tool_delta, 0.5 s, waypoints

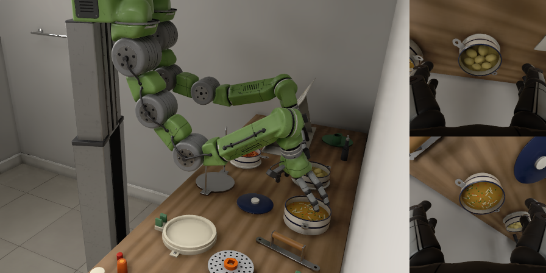R 306 590 981, 32 93 16, -45 0 90, 126, tips 18 -89 137, 18 89 137, -18 89 137, -18 -89 137. L 384 591 1286, 36 93 -9, 25 0 97, 126, tips 18 86 140, 18 -86 139, -18 -86 139, -18 86 139. Base. Camera 724, 1 39 92, 100 -3 0

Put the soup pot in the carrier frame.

R481514584500501501500t500500500i500501499m500501499r500499499 L488507583500500501500t500500500i500500500m500500500r500500500 B500500500
